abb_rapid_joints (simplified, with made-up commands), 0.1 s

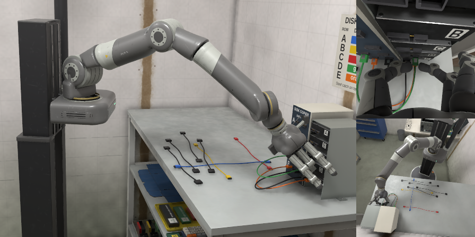R joints 28 60 4 65 36 36 1, 862 -264 93, 63 16 -76, 29 -96 4, 13, tips 0 -19 158, 30 109 169, 0 16 160, -30 109 169. Torso joints 773. Base. Camera 432 -1663 613, 0 97 -26, 100 1 5
MoveAbsJ [28.3,60.2,4.0,64.7,36.2,36.4,1.2], v10, fine, tool0;
g_MoveTo 12.6;
Set_thumb [0.0,-19.4,158.2];
Set_index [30.3,108.7,168.9];
Set_middle [0.0,16.5,160.5];
Set_ring [-30.3,109.3,169.0];
Set_torso [773.4];
Set_base [0.0,0.0,0.0];

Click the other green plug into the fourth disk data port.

MoveAbsJ [30.5,60.1,6.2,65.8,37.3,36.9,-1.2], v100, fine, tool0;
g_MoveTo 12.5;
Set_thumb [0.0,-19.4,158.3];
Set_index [30.3,121.8,159.5];
Set_middle [0.0,16.7,160.4];
Set_ring [-30.3,121.9,159.2];
Set_base [0.1,0.0,0.0];
